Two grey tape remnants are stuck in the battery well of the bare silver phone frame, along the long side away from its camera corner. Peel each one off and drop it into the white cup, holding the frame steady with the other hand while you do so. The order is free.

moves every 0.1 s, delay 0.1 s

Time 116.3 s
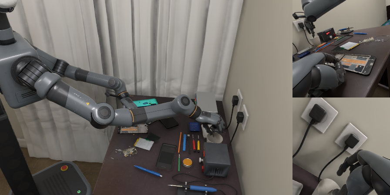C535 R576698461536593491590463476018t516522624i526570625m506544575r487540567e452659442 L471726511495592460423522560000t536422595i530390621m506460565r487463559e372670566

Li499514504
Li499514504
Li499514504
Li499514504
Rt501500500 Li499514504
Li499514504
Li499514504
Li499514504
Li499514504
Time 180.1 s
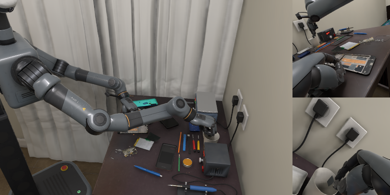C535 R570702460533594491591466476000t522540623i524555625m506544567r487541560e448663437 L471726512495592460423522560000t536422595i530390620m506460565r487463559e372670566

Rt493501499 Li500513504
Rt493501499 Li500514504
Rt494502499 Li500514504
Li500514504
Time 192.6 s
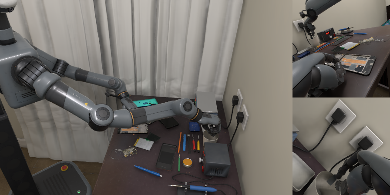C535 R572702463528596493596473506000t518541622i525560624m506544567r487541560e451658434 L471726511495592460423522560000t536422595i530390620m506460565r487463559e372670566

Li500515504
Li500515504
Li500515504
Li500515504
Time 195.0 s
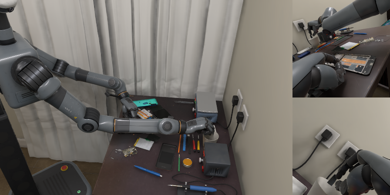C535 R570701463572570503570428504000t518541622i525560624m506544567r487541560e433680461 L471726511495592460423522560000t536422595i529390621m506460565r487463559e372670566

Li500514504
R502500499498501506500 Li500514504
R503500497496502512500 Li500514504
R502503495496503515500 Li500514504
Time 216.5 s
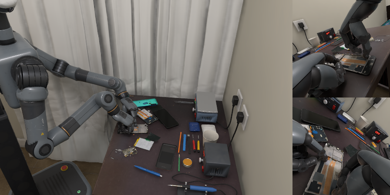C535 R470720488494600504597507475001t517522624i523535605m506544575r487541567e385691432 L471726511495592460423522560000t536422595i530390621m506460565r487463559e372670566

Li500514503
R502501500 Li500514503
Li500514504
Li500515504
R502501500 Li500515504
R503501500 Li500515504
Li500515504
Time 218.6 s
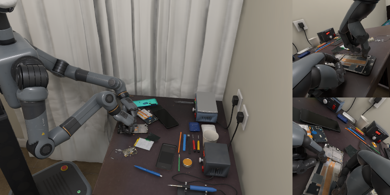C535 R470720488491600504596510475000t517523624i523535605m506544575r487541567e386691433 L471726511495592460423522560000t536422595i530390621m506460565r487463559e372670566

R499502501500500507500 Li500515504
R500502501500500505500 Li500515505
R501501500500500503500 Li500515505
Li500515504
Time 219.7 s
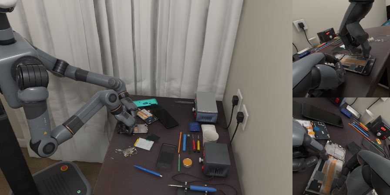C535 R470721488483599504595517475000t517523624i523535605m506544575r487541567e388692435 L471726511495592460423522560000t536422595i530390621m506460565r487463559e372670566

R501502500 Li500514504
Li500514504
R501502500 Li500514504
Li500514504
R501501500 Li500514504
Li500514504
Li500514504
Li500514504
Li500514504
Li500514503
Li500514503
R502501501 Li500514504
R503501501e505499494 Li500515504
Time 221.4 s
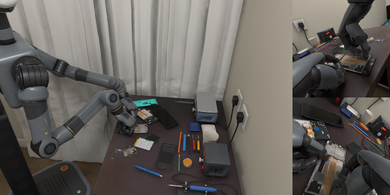C535 R470721488483598504595517475001t517522624i523535605m506544575r487541567e390691434 L471726511495592460423522560000t536422595i530390620m506460565r487463559e372670566

Li500516505
Li500516505
Li500516505
Li500515504
Li500515504
R502502500 Li500515504
Li500515504
Li500515504
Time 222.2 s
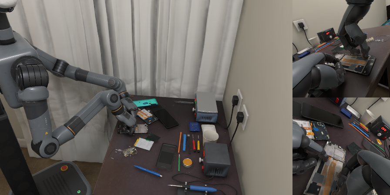C535 R471721488483598504595517475003t516520624i523535605m506544575r487541567e390691434 L471726511495592460423522560000t536422595i530390621m506460565r487463559e372670566

Li500515504
Li500515504
Li500515504
Li500515504
Li500515504
Li500515505
R502501500 Li500515505
Li500515504
Li500515504
Li500515504
Li500515504
Li500515504
Li500515504
Li500515504
R502500500 Li500515504
Li500515504
Li500515504
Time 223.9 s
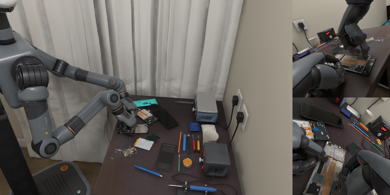C535 R471721488483599504595517475001t517522624i523535605m506544575r487541567e391691434 L471726511495592460423522560000t536422595i529390621m506460565r487463559e372670566

Li500515504
Li500515504
R500501501 Li500515504
R499501501 Li500515504
R498500500 Li500515504
R497500500 Li500515504
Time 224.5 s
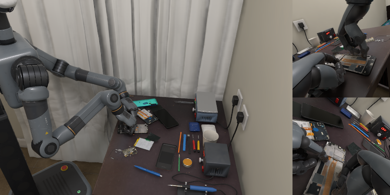C535 R471721488483599504595517475000t517523624i523535605m506544575r487541567e390691434 L471726511495592460423522560000t536422595i529390621m506460565r487463559e372670566

R497500501 Li500514504
Li500514504
Li500514504
Li500514504
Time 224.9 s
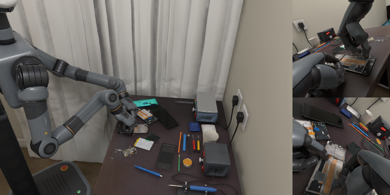C535 R470720488483599504595517475000t517523624i523535605m506544575r487541567e389691434 L471726511495592460423522560000t536422595i530390621m506460565r487463559e372670566

Li500514504
Li500514504
Li500514504
R501502500 Li500514504
Li500514504
R501502500 Li500514504
R501502500 Li500514504
Li500514503
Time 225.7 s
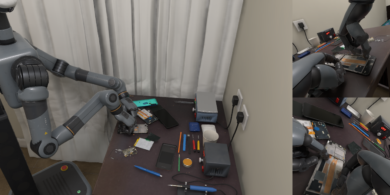C535 R470721488483599504595517475000t517523624i523535605m506544575r487541567e389691434 L471726511495592460423522560000t536422595i530390621m506460565r487463559e372670566

R501502500 Li500514503
Li500514504
R501501500 Li500515504
Li500516504
Li500515504
Li500516505
Li500516505
Li500516505
Li500515504
R502501500 Li500515504
R503501500 Li500515504
R503502500 Li500515504
R503502500 Li500515504
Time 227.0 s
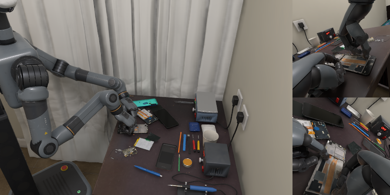C535 R470721488483598504595517475000t517523624i523535605m506544575r487541567e390691434 L471726511495592460423522560000t536422595i530390621m506460565r487463559e372670566

R504502500 Li500515504
R504502500 Li500515504
R503502500 Li500515504
Li500515504
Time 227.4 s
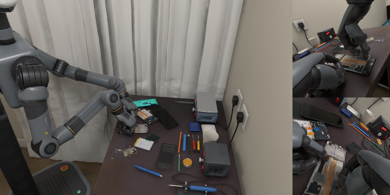C535 R471721488483598504595518475003t516520624i523535605m506544575r487541567e390691434 L471726511495592460423522560000t536422595i530390621m506460565r487463559e372670566

Li500515504
Li500515505
Li500515505
R503502500 Li500515505
R504502500 Li500515504
Li500515504
Li500515504
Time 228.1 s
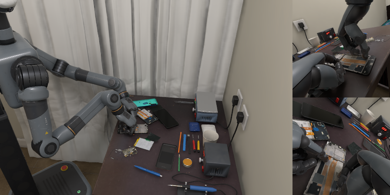C535 R471721488483598504595518475004t516519624i523535605m506544575r487541567e391691434 L471726511495592460423522560000t536422595i530390621m506460565r487463559e372670566

Li500515504
Li500515504
Li500515504
R503502500 Li500515504
R504502500 Li500515503
Li500515503
R503501501 Li500515504
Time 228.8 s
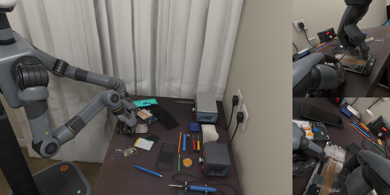C535 R472721488483598504595518475006t516517624i523535605m506544575r487541567e391691435 L471726511495592460423522560000t536422595i530390620m506460565r487463559e372670566

Li500516504
Li500516504
R502501500 Li500516504
Li500516505
Li500517505
Li500517505
Li500516505
Li500516505
Li500516504
Li500516504
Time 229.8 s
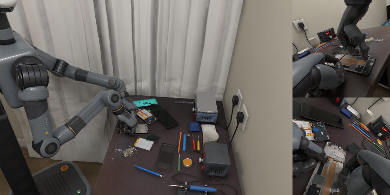C535 R472721488483598504595518475006t516517624i523535605m506544575r487541567e391691435 L471726511495592460423522560000t536422595i530390621m506460565r487463559e372670566

R502500500 Li500516504
Li500516504
Li500516504
R503500501 Li500516504
Li500515504
Li500515504
Li500515504
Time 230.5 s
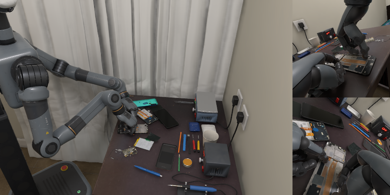C535 R472721488483598504595518475006t516517624i523535605m506544575r487541567e391691435 L471726511495592460423522560000t536422595i530390621m506460565r487463559e372670566

R502500500 Li500515504
Li500515504
Li500515504
Li500515504
Li500515504
Li500515504
Li500515504
Li500515504
R503499500 Li500515505
Li500515505
Li500515505
Li500515504
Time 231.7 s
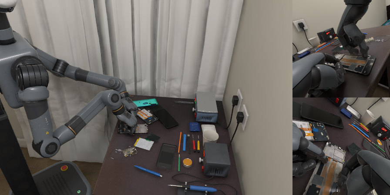C535 R472721488483598504595518475005t516518624i523535605m506544575r487541567e391691435 L471726512495592460423522560000t536422595i530390621m506460565r487463559e372670566

Li500515504
R502500501500500499500 Li500515504
R501499501500500495500 Li501514504
R499497500500500490500 Li501514504
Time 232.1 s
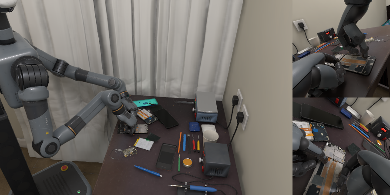C535 R472721488486599504596515475005t515518624i523535605m506544575r487541567e390691434 L471726511495592460423522560000t536422595i529390621m506460565r487463559e372670566

R498496500500500486500 Li501514504
R497497500500500486500 Li501514503
R499499500500500490500 Li501514503
Li501514503
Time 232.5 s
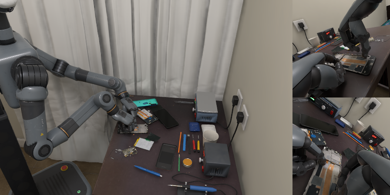C535 R471719488504600504597497475004t516519624i523535605m506544575r487541567e384690429 L471726511495592460423522560000t536422595i530390620m506460565r487463559e372670566

Li500515504
Li500516504
Li500516505
R499500500500501494500 Li500516505
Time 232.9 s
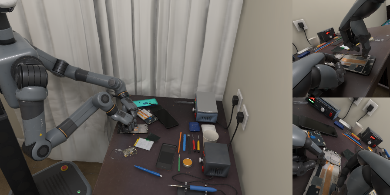C535 R471719488504600504597497475004t516519624i523535605m506544575r487541567e384689429 L471726511495592460423522560000t536422595i530390620m506460565r487463559e372670566

R497499500500501487500 Li500516505
R496498500500500483500 Li500515504
R495498500500500483500 Li500516504
R497499500500500488500 Li500516504
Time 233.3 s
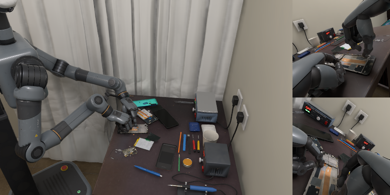C535 R470717488526597503594476475003t516520624i523535605m506544575r487541567e378687424 L471726511495592460423522560000t536422595i530390620m506460565r487463559e372670566

R499501501 Li500516504
Li500515504
Li500515505
R502501500 Li500515505
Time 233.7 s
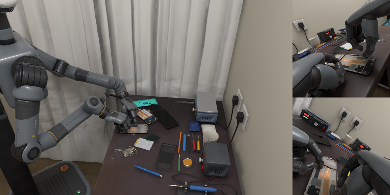C535 R469717488530595503592472475002t516521624i523535605m506544575r487541567e377686423 L471726511495592460423522560000t536422595i530390620m506460565r487463559e372670566

R500500500500500494500 Li500515505
R498499500500500487500e496493488 Li500515504
R496500500500500484500 Li501515504
R496499500500499483500 Li501514504
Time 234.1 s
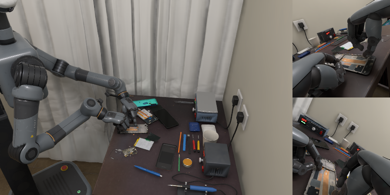C535 R469716488544590503587458475002t516521624i523535605m506544575r487541567e375684419 L471726511495592460423522560000t536422595i529390621m506460565r487463559e372670566

R497500500500499488500 Li500515504
R500501500 Li500515504
Li501515504
Li501514504
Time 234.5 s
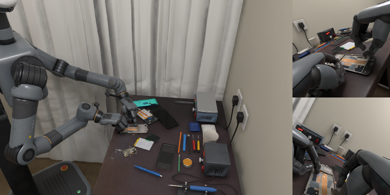C535 R468715488554584503582449475000t517523624i523535605m506544575r487541567e374683417 L471726511495592460423522560000t536422595i529390621m506460565r487463559e372670566

Li501514503
Li501514503
Li501514504
Li501515504
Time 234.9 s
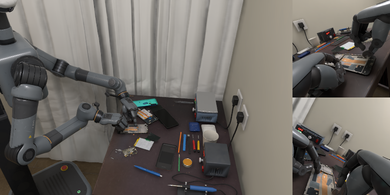C535 R468716488554584503582449475000t517523624i523535605m506544575r487541567e374683417 L471726511495592460423522560000t536422595i530390620m506460565r487463559e372670566

Li500515504
R504501500501502504500 Li500515504
R508501500502504511500 Li500515504
R511501500502505515500 Li500515504
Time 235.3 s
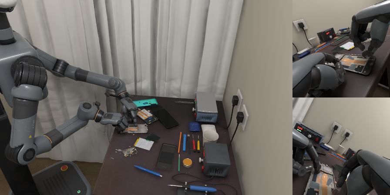C535 R469716488548588503585455472000t517523624i523535605m506544575r487541567e374684420 L471726511495592460423522560000t536422595i530390620m506460565r487463559e372670566

R512501501501505516500 Li500515504
R512501501501505517500 Li500515504
R511502501502505517500e517511521 Li500515505
R510503500502505517500e525508514 Li500515505
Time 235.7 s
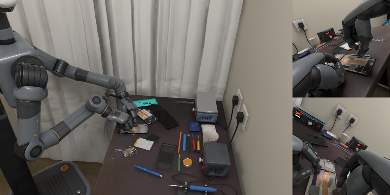C535 R473717488525597503591478465000t517523624i523535605m506544575r487541567e379689429 L471726511495592460423522560000t536422595i530390620m506460565r487463559e372670566

R511503500502505516500e526507514 Li500515505
R511504500502506516500e526506516 Li500515504
R510505500502506517500e529504513 Li501514504
R510506500502505517500e528502513 Li501514504
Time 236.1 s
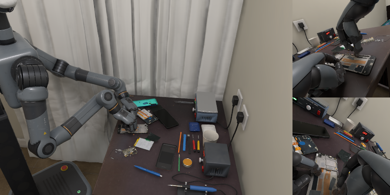C535 R476718488501600506590501457000t517523624i523535605m506544575r487541567e391691435 L471726511495592460423522560000t536422595i530390621m506460565r487463559e372670566

R511506500502505516500 Li501515504
R508505501501504512500 Li501515504
Li501514504
Li501514504
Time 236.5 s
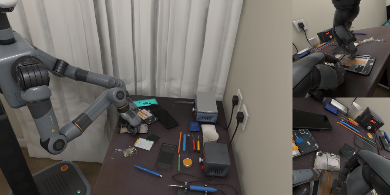C535 R478720489485599508586517453000t517523624i523535605m506544575r487541567e397692440 L471726511495592460423522560000t536422595i529390621m506460565r487463559e372670566

Li501514504
Li501514504
Li501514504
R501502500500500501500 Li501514504
R501503499 Li501514503
R501503499 Li501514503
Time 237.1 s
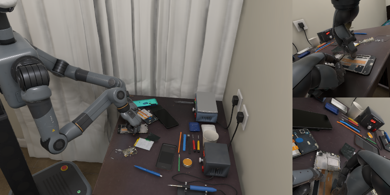C535 R478720489484598508586517453000t517523624i523535605m506544575r487541567e397692440 L471726511495592460423522560000t536422595i530390621m506460565r487463559e372670566

R501503500 Li501514504
R501503500 Li501515504
Li500515504
R501501500 Li501515504
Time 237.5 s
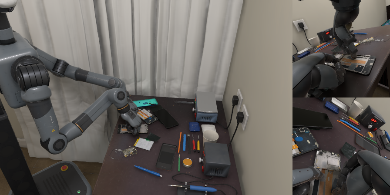C535 R478721488484598508586518453000t517523624i523535605m506544575r487541567e397692440 L471726511495592460423522560000t536422595i530390620m506460565r487463559e372670566

Li500515504
Li500515504
Li500515505
Li500515505
Li500515505
Li500515504
R503501500 Li500515504
R504501499 Li500515504
R504501499 Li500515504
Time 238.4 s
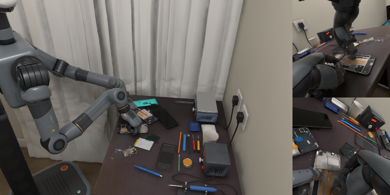C535 R479721488484598508586517453000t517523624i523535605m506544575r487541567e398692440 L471726511495592460423522560000t536422595i530390621m506460565r487463559e372670566

R504501499 Li501515504
R505501499 Li501515504
R505501499 Li501515504
Li501515504
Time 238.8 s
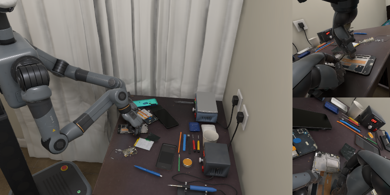C535 R480721488484598508586518453000t517523624i523535605m506544575r487541567e399692440 L471726511495592460423522560000t536422595i530390621m506460565r487463559e372670566

Li501515504
Li501514504
Li501514504
Li501514504
R501501501 Li501514504
Li501514504
R503501501 Li501514504
R505501500 Li501514504
R506501499 Li501514504
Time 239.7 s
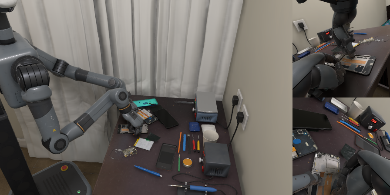C535 R481721488484598508586517453000t517523624i523535605m506544575r487541567e399692441 L471726511495592460423522560000t536422595i530390621m506460565r487463559e372670566

R505501499 Li501514504
R505501498 Li501514504
R504501498 Li501514504
R503501499 Li501514504
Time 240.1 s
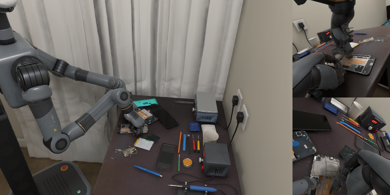C535 R482721487484598508586517453000t517523624i523535605m506544575r487541567e400692441 L471726511495592460423522560000t536422595i530390621m506460565r487463559e372670566

Li501514504
Li501514504
Li501514504
Li501514504
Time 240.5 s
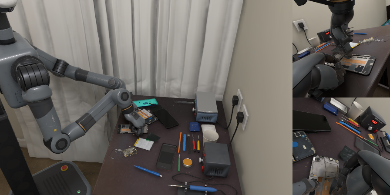C535 R483721487484598508586517453000t517523624i523535605m506544575r487541567e400692441 L471726511495592460423522560000t536422595i530390621m506460565r487463559e372670566

R501501501 Li501514504
R501501503 Li501514503
R501501504 Li501514503
R502501504 Li501514504
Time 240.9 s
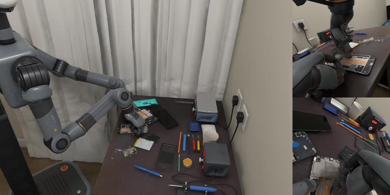C535 R483721488484598508586517453000t517523624i523535605m506544575r487541567e401692441 L471726511495592460423522560000t536422595i530390620m506460565r487463559e372670566

Li501515504
R501502501 Li500515504
R501502500 Li501515504
Li500515505
Li500516505
Li500515505
Li501515504
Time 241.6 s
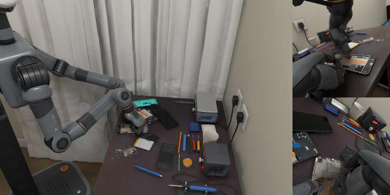C535 R483721489484598508586518453000t517523624i523535605m506544575r487541567e401692442 L471726511495592460423522560000t536422595i530390621m506460565r487463559e372670566

R502502500 Li501515504
R503502499 Li501515504
R503502499 Li501515504
Li501515504
Li501515504
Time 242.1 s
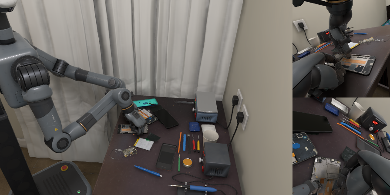C535 R483721489484598508586518453002t517521624i523535605m506544575r487541567e401692442 L471726511495592460423522560000t536422595i530390621m506460565r487463559e372670566

Li501515504
R502501500 Li501515504
R503501500 Li501515504
Li501515504
R503501499 Li501515504
Li501515504
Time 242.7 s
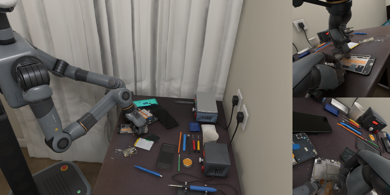C535 R484721488484598508586518453001t517522624i523535605m506544575r487541567e402692442 L471726511495592460423522560000t536422595i530390621m506460565r487463559e372670566

Li501515504
Li501515504
Li501515504
R502502500 Li501515504
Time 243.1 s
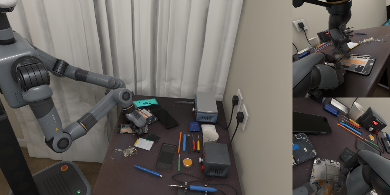C535 R484721488484598508586517453001t517522624i523535605m506544575r487541567e402692442 L471726511495592460423522560000t536422595i530390621m506460565r487463559e372670566

R503502499 Li501515504
R504502499 Li501515504
R504502499 Li501515504
R503501499 Li501515504
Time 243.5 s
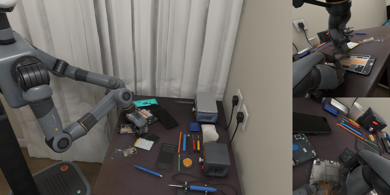C535 R485721488484598508586518453002t517521624i523535605m506544575r487541567e402692442 L471726511495592460423522560000t536422595i530390621m506460565r487463559e372670566

Li501515504
Li501515504
Li501514504
Li501514504
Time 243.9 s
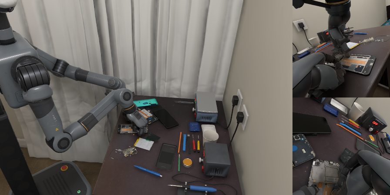C535 R485721488484598508586518453001t517522624i523535605m506544575r487541567e402692442 L471726511495592460423522560000t536422595i530390621m506460565r487463559e372670566

R502502499500503500500 Li501514504
R502502498500507500500 Li501514505
R502502497500509500500 Li501515505
R503502497500509500500 Li501515505
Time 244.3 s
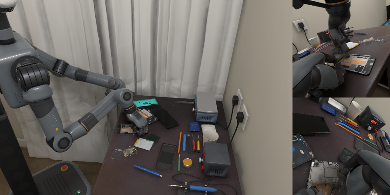C535 R485721487485598509583518447002t517521624i523535605m506544575r487541567e402692444 L471726512495592460423522560000t536422595i530390621m506460565r487463559e372670566

R502502498500506500500 Li501513504
Li501513504
Li501513504
Li501513504
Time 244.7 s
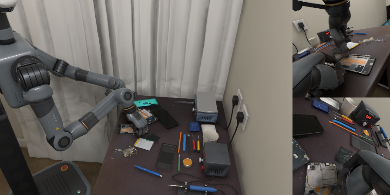C535 R486721486486598510579518442002t517521624i523535605m506544575r487541567e402692445 L471726512495592460423522560000t536422595i530390621m506460565r487463559e372670566

Li501513503
R503502499 Li501513503
R504501499 Li501513503
R504501499 Li501514504
Li501514504
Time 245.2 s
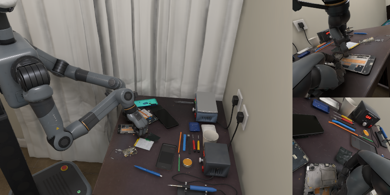C535 R486721486486598510579518442001t517522624i523535605m506544575r487541567e403692445 L471726511495592460423522560000t536422595i530390620m506460565r487463559e372670566

Li501514504
R501500500 Li501514504
Li501515504
R501500500 Li501515504
